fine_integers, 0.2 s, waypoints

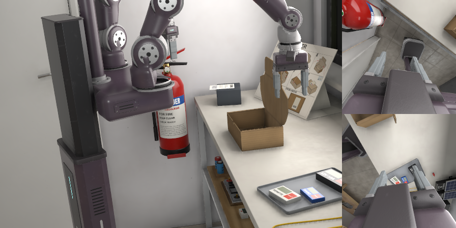R 434 -374 247, 0 1 -100, 89 -45 0, 72. L 354 316 286, 1 0 -100, 0 -100 0, 70. Base. Camera -494 -1555 676, 39 87 -30, 90 -43 -10
43376,-37378,24705,-26661,-16430,-154,7175,35368,31622,28630,31404,-52,116,6988,0,0,0

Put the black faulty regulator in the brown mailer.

43706,-43795,23307,-25816,-17839,-65,7175,35391,31589,28629,31412,-52,108,6988,0,6,2
